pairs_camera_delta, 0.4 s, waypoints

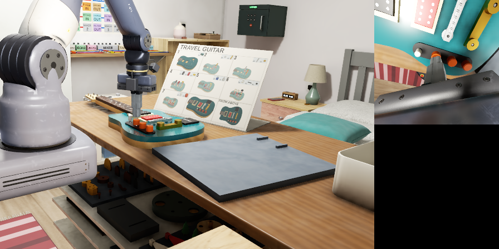R -158 -36 1142, -4 97 26, 95 12 -28, 0. Base. Camera 354, 4 -96 -26

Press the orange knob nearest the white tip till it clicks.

position x=-3 y=+20 z=+7 rotation rx=+0.1 ry=+0.0 rz=+0.1 grip=+1 | base forward=+0 left=+0 turn_left=+0.0
